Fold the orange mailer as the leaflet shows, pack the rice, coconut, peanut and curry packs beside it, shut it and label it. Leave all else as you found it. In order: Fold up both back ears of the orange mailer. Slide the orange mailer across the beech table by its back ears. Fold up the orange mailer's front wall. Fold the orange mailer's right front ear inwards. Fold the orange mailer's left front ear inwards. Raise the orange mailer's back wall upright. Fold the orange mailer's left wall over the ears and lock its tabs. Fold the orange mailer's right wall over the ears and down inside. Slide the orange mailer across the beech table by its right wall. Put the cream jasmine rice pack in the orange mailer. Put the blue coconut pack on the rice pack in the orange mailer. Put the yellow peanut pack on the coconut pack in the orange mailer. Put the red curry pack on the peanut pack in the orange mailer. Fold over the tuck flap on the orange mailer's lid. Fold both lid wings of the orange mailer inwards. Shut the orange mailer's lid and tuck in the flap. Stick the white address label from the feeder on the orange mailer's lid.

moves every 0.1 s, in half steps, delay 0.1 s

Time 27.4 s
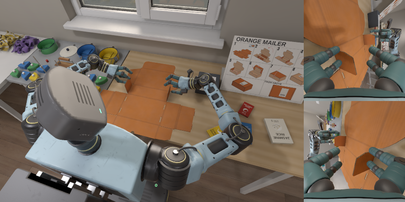C554 R512687407421549536553585503060t519462620i519539621m481538620r481462620e564653311 L454687425586549485542416466060t519538620i519461620m481462620r481538620e360649373

hold
hold
R502498497 L498496496
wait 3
L500500497
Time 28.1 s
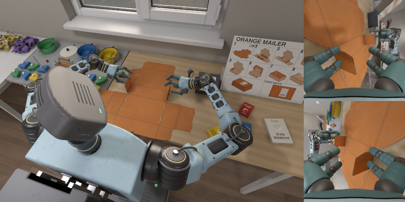C554 R512687407421549536553584503060t519462620i519539621m481538620r481462620e565653311 L453687425586549485542416466060t519538620i519461620m481462620r481538620e360649373

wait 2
R506508526 L510506524
R510516551 L520514547
R501522563 L537520551
R484522555 L546522536
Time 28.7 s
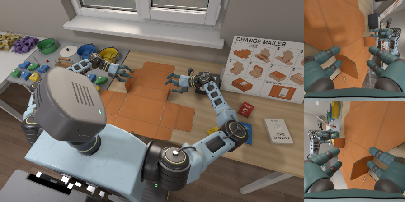C554 R513689413420548536553585504060t519462620i519539621m481538620r481462620e560655317 L456689431586549484542416467060t519538620i519461620m481462620r481538620e367650376

R460520538 L556520508
R444516519 L556516484
R448510490 L537512463
R463506463e519500474 L510506448
